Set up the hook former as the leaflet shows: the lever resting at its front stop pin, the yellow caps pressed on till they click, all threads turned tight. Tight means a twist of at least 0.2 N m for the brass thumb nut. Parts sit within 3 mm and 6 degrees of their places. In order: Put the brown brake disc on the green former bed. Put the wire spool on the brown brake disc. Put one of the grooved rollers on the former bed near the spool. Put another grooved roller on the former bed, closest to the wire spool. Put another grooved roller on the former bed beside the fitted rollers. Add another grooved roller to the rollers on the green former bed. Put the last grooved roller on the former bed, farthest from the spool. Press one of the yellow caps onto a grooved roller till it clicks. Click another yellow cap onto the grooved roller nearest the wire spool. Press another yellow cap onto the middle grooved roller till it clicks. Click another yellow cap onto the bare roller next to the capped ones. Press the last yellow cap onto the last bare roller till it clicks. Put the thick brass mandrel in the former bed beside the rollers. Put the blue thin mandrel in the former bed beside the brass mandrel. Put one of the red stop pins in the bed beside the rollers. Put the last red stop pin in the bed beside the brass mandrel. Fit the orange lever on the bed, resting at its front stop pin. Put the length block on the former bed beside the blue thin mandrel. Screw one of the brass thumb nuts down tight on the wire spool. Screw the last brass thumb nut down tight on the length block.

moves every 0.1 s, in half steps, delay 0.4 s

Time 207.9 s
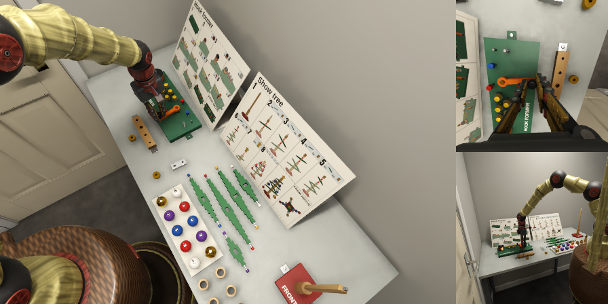C563 R436706389500600500423500436020e415565314

R499506498
R501506498
R501502498
hold
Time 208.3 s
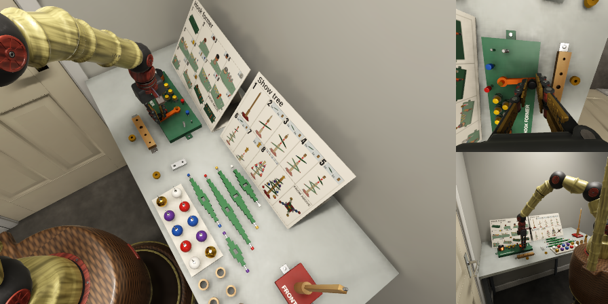C563 R436708389500600500423500436020e415566315

hold
R498496499500506500500
R495494505500514500500
R494494507500516500500
R495494505500514500500
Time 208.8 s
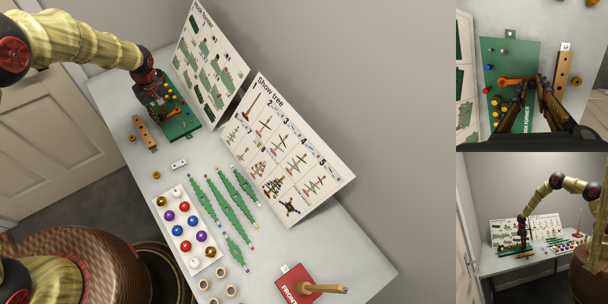C563 R436709389500600501423500436020e415567315

R496496501502510501500
R496496501502508499500
R496496499
R499496498
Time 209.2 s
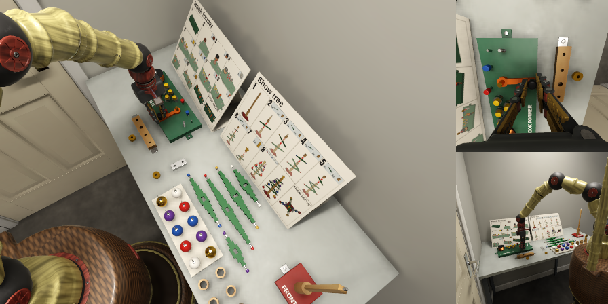C563 R435709391500600500417500444020e415568316

hold
hold
hold
R499496498500500500510
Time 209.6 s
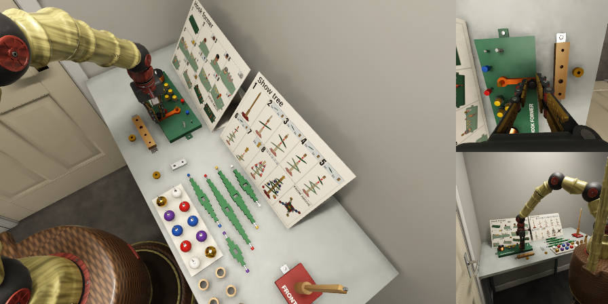C563 R434709391501600501415501447020e414568316

R499496498500500500505
hold
hold
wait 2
R501490496
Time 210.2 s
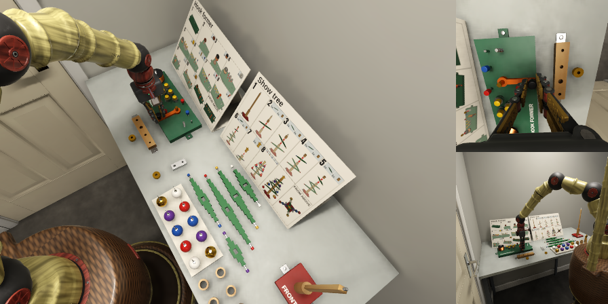C563 R434709391501600501415501447020e414568316

R501478496
R501468498
R499464498
R503466490500494500511
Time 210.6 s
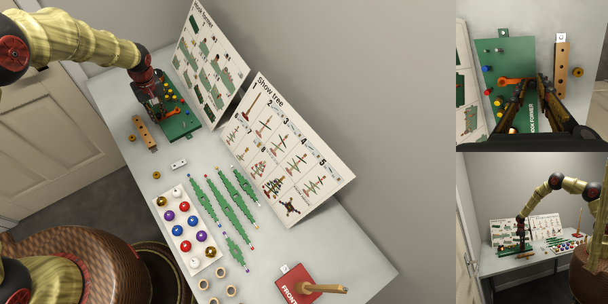C563 R434709391501600501415501447025e414567316

R510472480500484500500
R516480465500470500500
R522486450500456500500
R531492434498440499500
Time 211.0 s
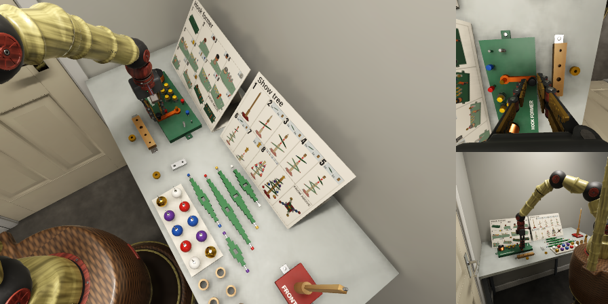C563 R434703391501600501416501446025e414564313

R536496421498428499500
R541502412500420500500
R541506410500416500500
R541508410498416499500
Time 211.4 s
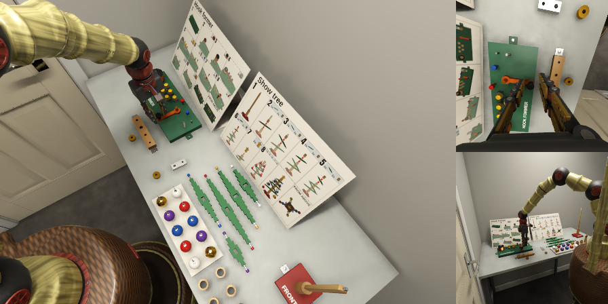C563 R438700383501600501432501427036e415559307

R541510412498418499500
R537512417498424499500
R534512429500432500500
R526510443500446500500
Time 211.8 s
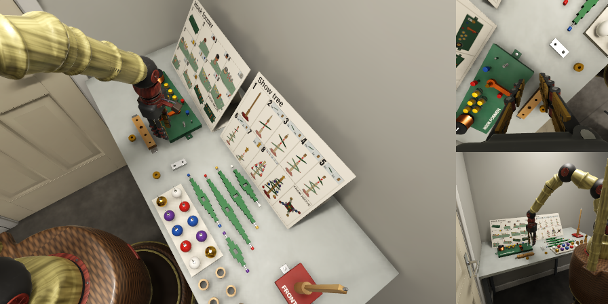C563 R447701365500600501484501401036e419555298

R518510457498462499500
R512510472499476498500
R506508487
R501502496
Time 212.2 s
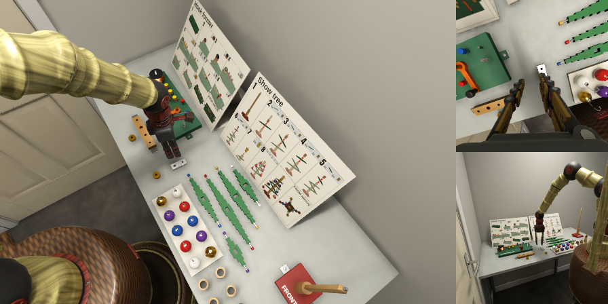C563 R455704349500600501536501407036e423553291

R499498498500500500500
hold
hold
hold
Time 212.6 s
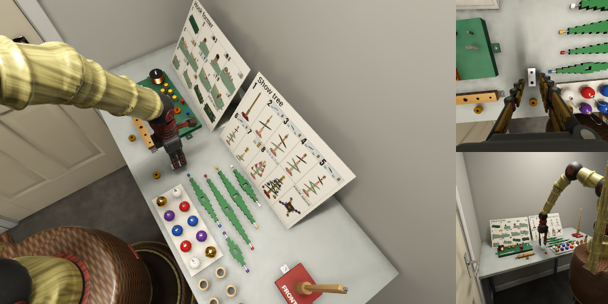C563 R457707345501600501549500413036e424553291

R501506498
R501516498
R501526498500502500500
R501528498
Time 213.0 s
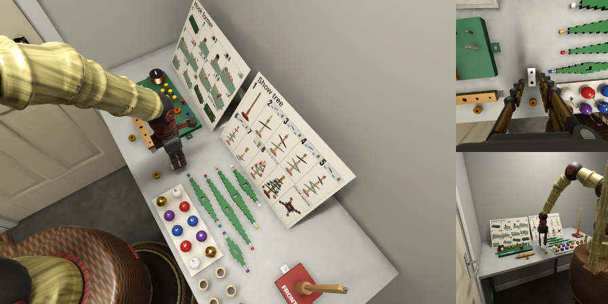C563 R457707345501600501549500413036e424553291

R499528496
R499524496500500500464
R499516498
R499508498
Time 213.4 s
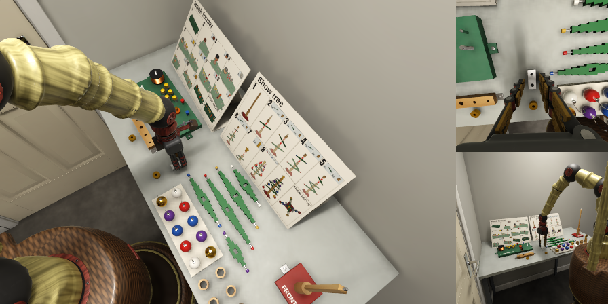C563 R457712345500600500549500413036e426557294

R499502498
hold
R501496498
hold
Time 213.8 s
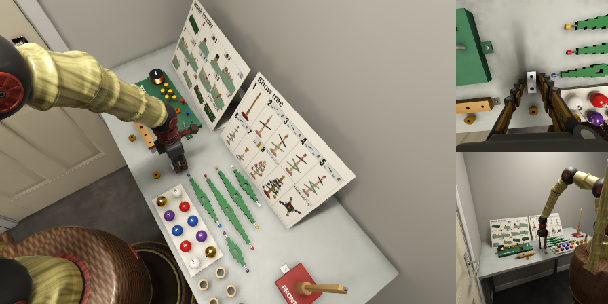C563 R457717345500600500548500413034e427559296

hold
hold
R499482498
R500464500
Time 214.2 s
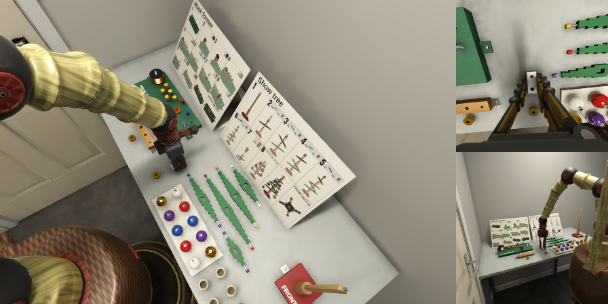C563 R457717345500600500549500413021e427559296

R502450515
R505446535
R508448560500498500500
R511454580500496500500
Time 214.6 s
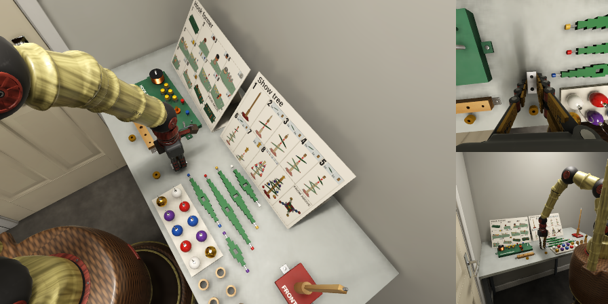C563 R457714345501600500548500413021e426557294

R514466601500494500500
R516476616502494501500
R515488610502494501500
R512494591
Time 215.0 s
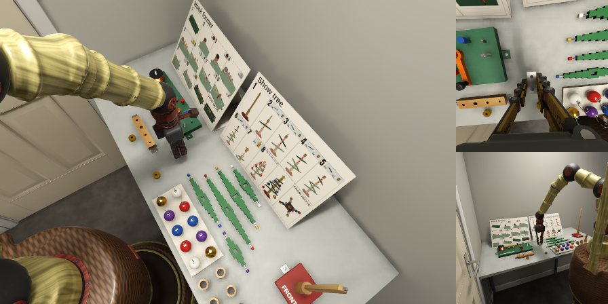C563 R458704357501600500550500413021e425555296

R509498565
R506500545502498501500
R502502521
R500504506
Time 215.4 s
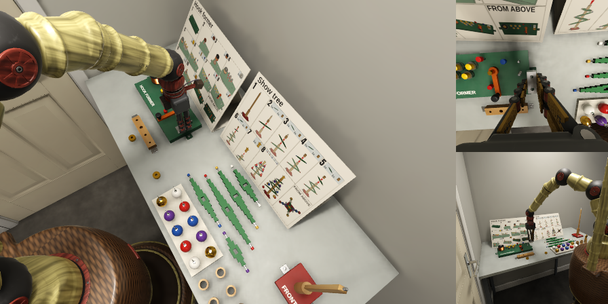C563 R461701380500600499553499415021e426563308

R501502498502500499500
hold
hold
hold
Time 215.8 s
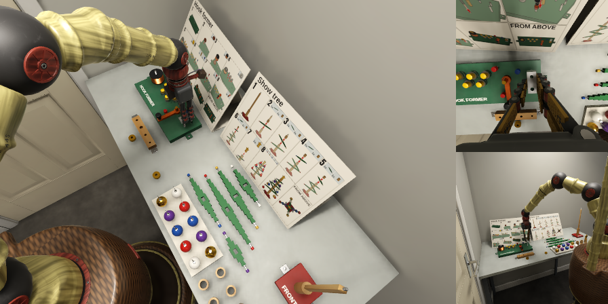C563 R462702386500600500554500416021e427566312

hold
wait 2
R501500496
R501504496
R499506496
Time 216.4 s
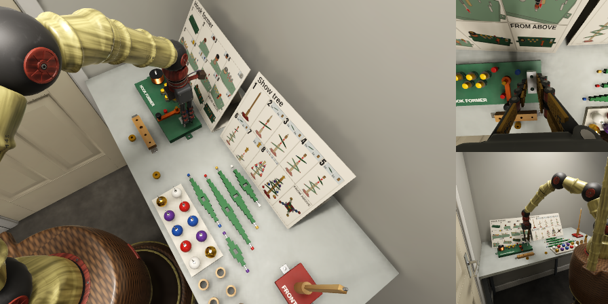C563 R462702386501600500554500416021e427566312

R499506498
R499506498
R501508498
R501508498
R501506496
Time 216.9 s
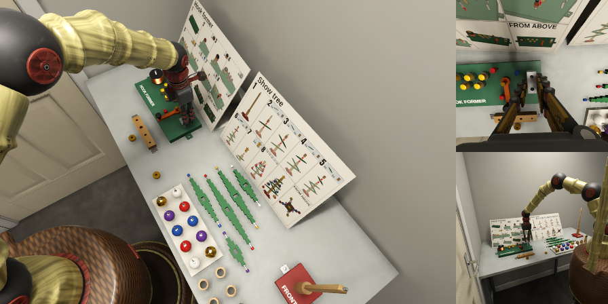C563 R462704386501600500554500416021e428567312

R499506496
R499506496
R499506498
R501506498
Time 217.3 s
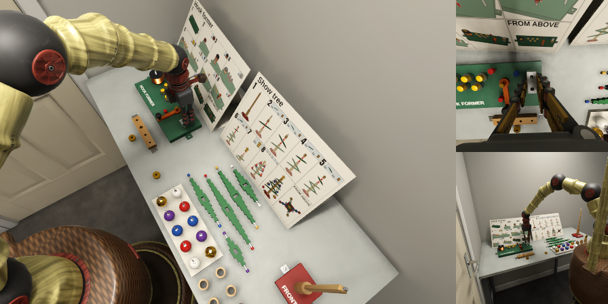C563 R462707386501600500554500416021e428569313

R501506498
R501506498
R501506498
R499508498
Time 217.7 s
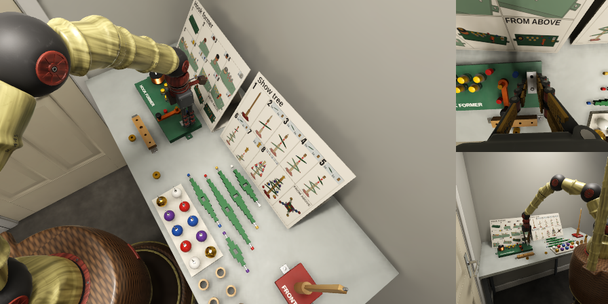C563 R462709386501600500554500416021e428570314

R499506498
R499504496
hold
hold
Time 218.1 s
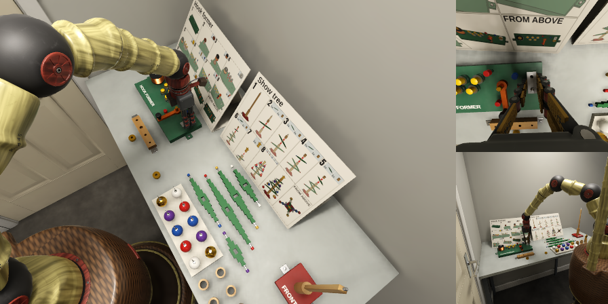C563 R462711386501600500554500416021e429571315

R499498498500498500510
R499498498500498500506
hold
hold
hold
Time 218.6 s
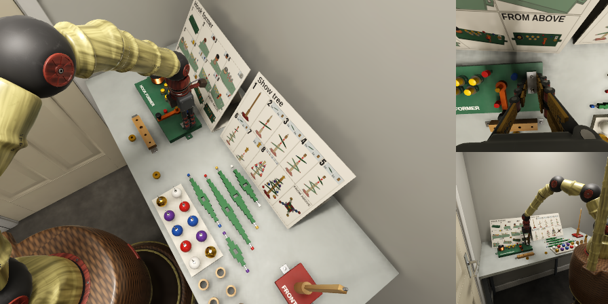C563 R462712386501600500554500416021e429572315

hold
R501484496
R501466496
R493448496502502501515
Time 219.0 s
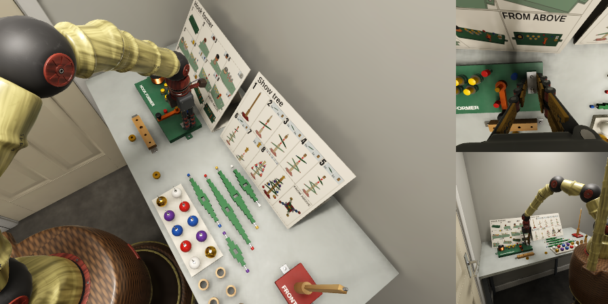C563 R462712386500600500554500416027e429572315

R475444491502504501500
R452450485500506500500
R431466479498510499500
R411480476498512499500
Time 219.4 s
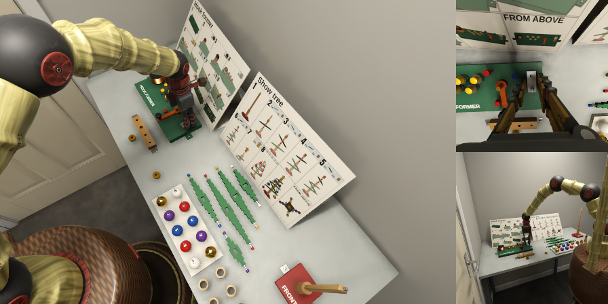C563 R462708386501600500554500416027e428568313

R393492468500514500500
R379500465500516500500
R376508462499516502500
R387514467499516502500
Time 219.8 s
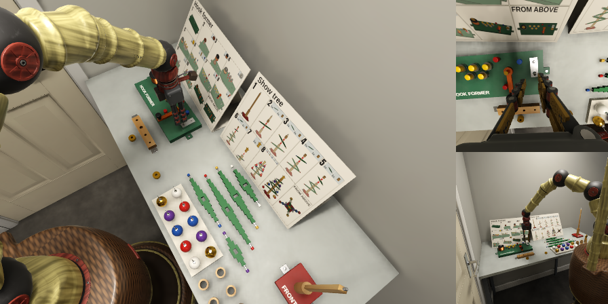C563 R451700383501600501549500413035e419561308

R402518471499514502500
R423520477499510502500
R445520481499508502500
R466514489
